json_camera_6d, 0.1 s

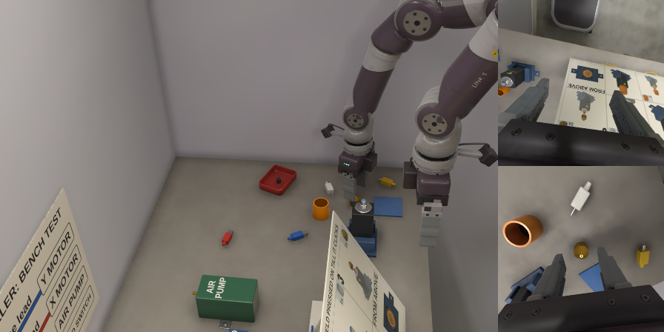R 260 54 1580, 7 78 62, 57 -54 62, 50. L 309 92 1128, 7 78 62, -15 62 -77, 94. Base. Camera 1088, -7 -78 -62
{"right": {"position": [0.260, 0.054, 1.580], "rotation": [-0.821, -0.307, 0.481, 0.566, -0.542, 0.621], "gripper": 0.050}, "left": {"position": [0.309, 0.092, 1.128], "rotation": [0.985, 0.041, -0.165, -0.154, 0.620, -0.769], "gripper": 0.094}, "base": [0.000, 0.000, 0.000]}

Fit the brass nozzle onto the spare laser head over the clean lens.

{"right": {"position": [0.262, 0.063, 1.586], "rotation": [-0.821, -0.307, 0.480, 0.566, -0.542, 0.622], "gripper": 0.042}, "left": {"position": [0.309, 0.092, 1.128], "rotation": [0.986, 0.041, -0.165, -0.154, 0.620, -0.769], "gripper": 0.094}, "base": [0.000, 0.000, 0.000]}
